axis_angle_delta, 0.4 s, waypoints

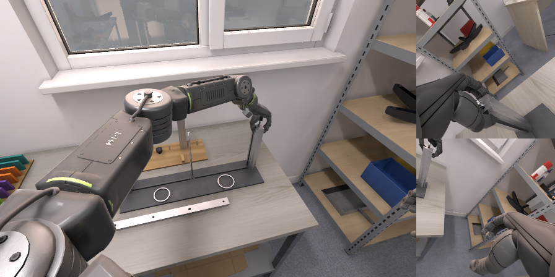R 489 -188 300, 1 2 -100, 100 9 1, 46, tips 12 10 105, 20 69 106, 5 69 106, -8 34 56, -18 33 50. L 700 190 211, 0 0 -100, -74 68 0, 22, tips 13 -23 104, 21 -57 106, 6 -58 105, -8 -35 47, -18 -35 43. Base. Head 32 41. Camera 126 44 669, 63 40 -66, 53 -85 0

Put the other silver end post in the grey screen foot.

right position: 0.0 0.0 0.0; gripper: 4.7; thumb: 0.0 -0.1 0.0; index: 0.0 0.1 0.0; middle: 0.0 0.0 0.0; ring: 0.0 0.0 -0.1; little: -0.1 0.1 -0.1
left position: -0.1 0.4 3.5; rotation: 0.43 0.80 0.42 0.1; gripper: 5.0; thumb: 0.0 1.9 0.0; index: -0.1 -1.2 -0.1; middle: 0.0 -1.1 0.0; ring: 0.0 -0.1 0.4; little: 0.0 0.1 0.4
base: 0.0 0.0 0.0
